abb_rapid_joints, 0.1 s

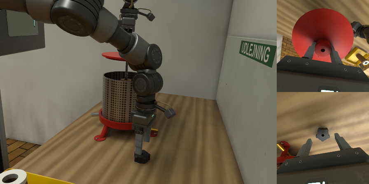R joints 88 14 -126 63 -56 14 -18, 620 -220 60, 0 0 -100, -31 -95 0, 76. L joints 119 -5 -114 80 -69 33 -3, 538 -6 341, 0 -1 -100, 4 -100 1, 46. Torso joints 746. Base. Camera 600 -858 426, -1 96 -28, 100 3 7
T_ROB_R: MoveAbsJ [88.4,14.2,-126.1,63.5,-56.0,13.8,-18.1], vmax, fine, tool0;
T_ROB_R: g_MoveTo 76.3;
T_ROB_L: MoveAbsJ [119.4,-4.7,-113.5,79.5,-69.3,33.4,-3.3], vmax, fine, tool0;
T_ROB_L: g_MoveTo 46.2;
Set_torso [745.6];
Set_base [0.0,0.0,0.0];

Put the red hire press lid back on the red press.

T_ROB_R: MoveAbsJ [84.9,13.8,-124.2,60.2,-56.1,12.2,-11.3], vmax, fine, tool0;
T_ROB_L: MoveAbsJ [118.0,-4.5,-113.6,80.3,-68.8,31.8,-2.7], vmax, fine, tool0;
T_ROB_L: g_MoveTo 36.2;
Set_base [0.1,0.0,0.0];
